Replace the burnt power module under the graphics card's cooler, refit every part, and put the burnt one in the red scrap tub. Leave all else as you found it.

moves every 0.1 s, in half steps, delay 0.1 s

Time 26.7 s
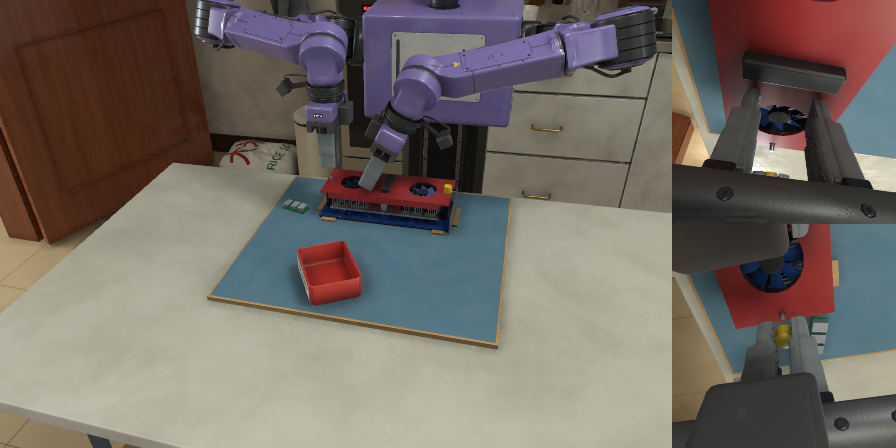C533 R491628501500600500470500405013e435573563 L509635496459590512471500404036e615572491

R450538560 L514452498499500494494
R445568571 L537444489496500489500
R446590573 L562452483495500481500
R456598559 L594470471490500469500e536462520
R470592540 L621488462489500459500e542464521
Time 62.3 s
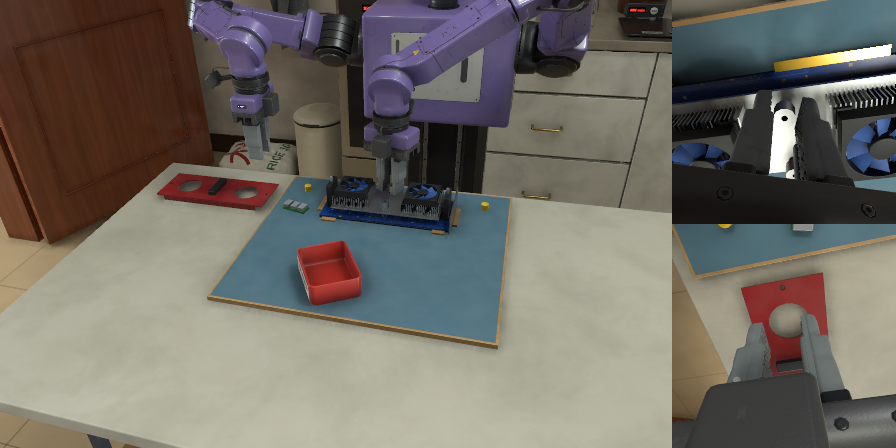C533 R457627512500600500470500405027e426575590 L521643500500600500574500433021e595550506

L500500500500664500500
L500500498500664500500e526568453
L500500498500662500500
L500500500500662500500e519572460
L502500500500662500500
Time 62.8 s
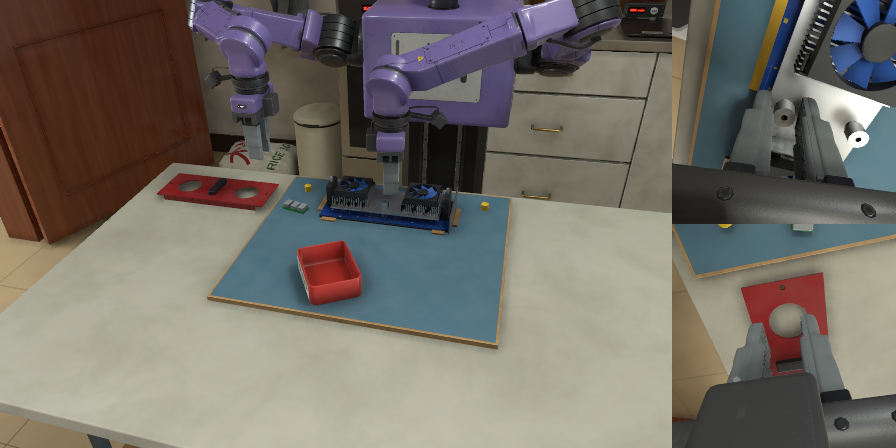C533 R457626512500600500470500405027e426575590 L521643500500600500477500403021e601562497

L500500500500664500500
L502500500500664500500e514568473
L500500500500664500500
L500500500500664502500e510572478
L500500500500662502500
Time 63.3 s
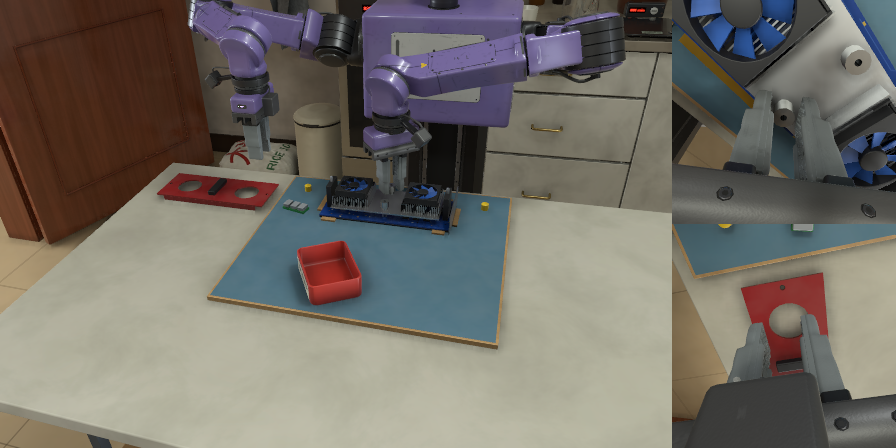C533 R457626512500600500470500405027e426575590 L521643500500600500404501473021e603575491

L500500500500662502500e503570485
L500500500498664500500
L500500500498656500500e501564492
L500500500498616500500
L502500500500570500479
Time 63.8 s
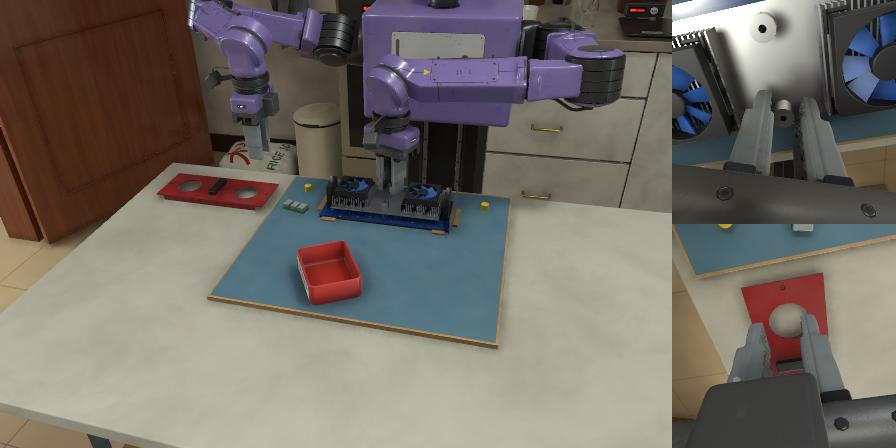C533 R457627512500600500470500405027e426575590 L521643500500600500429500570021e604587489

hold
hold
L500500500
L500500500500492500500
L500500500500452500500
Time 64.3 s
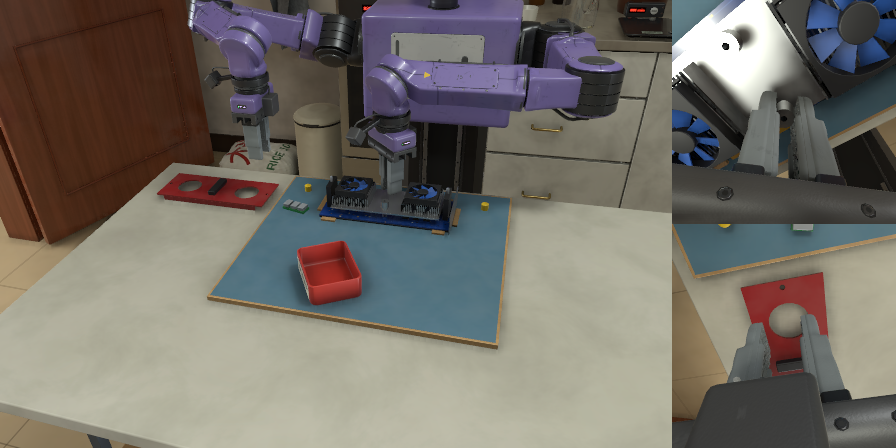C533 R456627512500600500470500405027e426575590 L521643500500600500454500589014e604591488

L500500500500406500500e501462504
L500500500500366500500
L500500500500346500500e499444508
L500500500500340500500
L500500500500336500500e497438515
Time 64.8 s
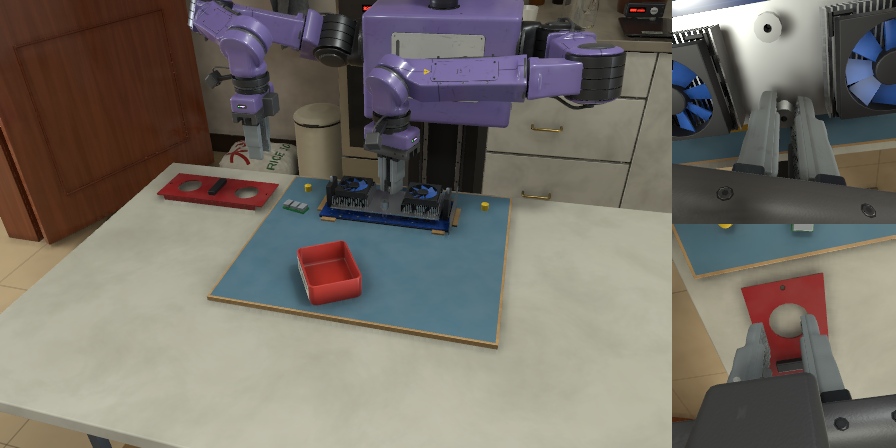C533 R457626512500600500470500405027e426575590 L521643500500600500414500551014e604584489

L500500500500336500500
L500500500500334500500e492434522
L500500500500336500500
L500500500500336500500e488436526
L500500500500336500500
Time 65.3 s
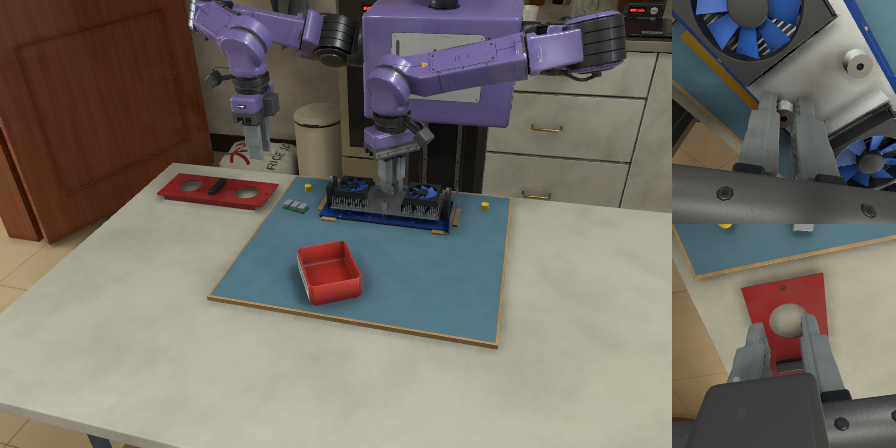C533 R457626512500600500470500405027e426575590 L521643500500600500414500449014e603571492

L500500500500334500500e484436533
L500500500500334500500
L500500500500334500500e477436543
L500500500500336500500
L500500500500336500500e471438552
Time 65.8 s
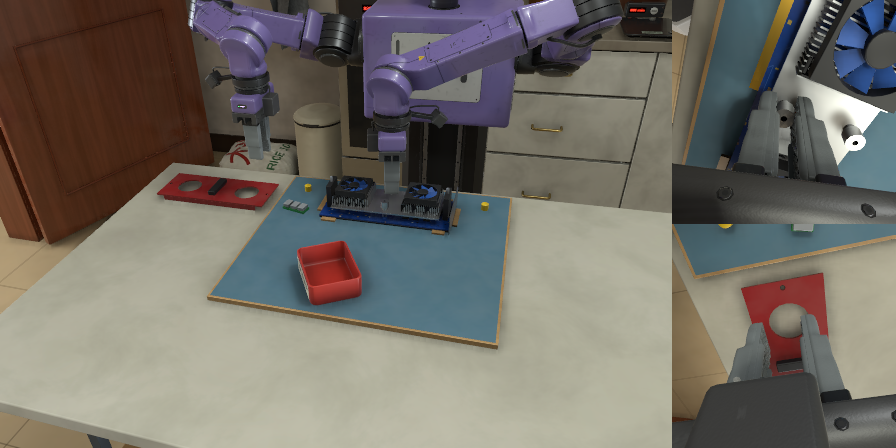C533 R457626512500600500470500405027e426575590 L521643500500600500503500400014e600559499

L500500500500336500500
L500500500500336500500e466444559
L500500500500336500500
L500500500500334500500
L500500500500334500500e457454568
